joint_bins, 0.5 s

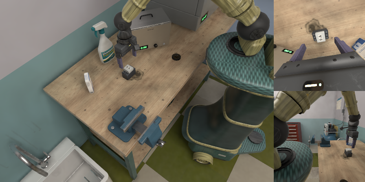R joints -14 46 0 95 0 40 34, 575 126 115, -1 0 -100, 35 94 -1, 97. Torso joints 731. Camera 282 778 798, 22 -56 -80, -95 -30 -5

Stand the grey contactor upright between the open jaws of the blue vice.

127 136 127 126 130 122 131 225 128
